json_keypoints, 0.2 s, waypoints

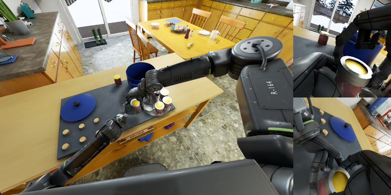R 452 13 127, -1 -3 -100, 41 91 -3, 48, tips 13 9 105, 20 70 105, 6 71 105, -8 36 47, -18 35 43. L 456 16 82, 38 -81 -45, -91 -42 0, 62, tips 13 -2 105, 20 -76 105, 5 -77 105, -8 -34 52, -18 -33 47. Base. Camera 129 -9 583, 61 -8 -79, -12 -99 0
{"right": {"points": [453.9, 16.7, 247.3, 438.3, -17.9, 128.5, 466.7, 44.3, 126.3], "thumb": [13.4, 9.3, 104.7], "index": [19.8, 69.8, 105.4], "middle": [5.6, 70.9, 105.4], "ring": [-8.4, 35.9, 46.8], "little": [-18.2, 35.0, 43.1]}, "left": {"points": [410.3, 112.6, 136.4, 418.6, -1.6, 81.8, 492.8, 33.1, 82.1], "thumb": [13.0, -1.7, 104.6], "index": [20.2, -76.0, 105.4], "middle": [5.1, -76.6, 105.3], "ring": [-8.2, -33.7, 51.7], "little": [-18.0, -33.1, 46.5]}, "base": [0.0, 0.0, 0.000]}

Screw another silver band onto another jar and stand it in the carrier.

{"right": {"points": [455.8, 14.2, 252.1, 460.6, -11.9, 132.1, 451.9, 40.8, 132.2], "thumb": [16.2, 46.5, 93.7], "index": [17.8, 49.8, 102.3], "middle": [5.1, 49.5, 99.4], "ring": [-8.6, 35.4, 47.3], "little": [-17.9, 35.0, 43.2]}, "left": {"points": [447.2, 126.0, 137.8, 421.7, 16.3, 83.2, 492.4, 22.7, 83.5], "thumb": [13.0, -7.6, 104.6], "index": [20.2, -69.8, 105.4], "middle": [5.1, -69.2, 105.3], "ring": [-8.2, -33.7, 55.7], "little": [-17.3, -33.0, 49.3]}, "base": [0.0, 0.2, 0.000]}
